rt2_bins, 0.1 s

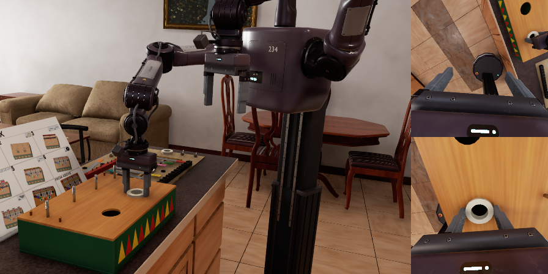R 561 -87 112, 0 0 -100, 50 -87 0, 57. L 477 187 411, 0 0 -100, 0 -100 0, 110. Base. Camera 1084 858 548, -62 -75 -24, -78 63 5

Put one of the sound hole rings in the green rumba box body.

0 128 128 128 128 128 128 98 128 128 128 128 128 128 0 128 128 128
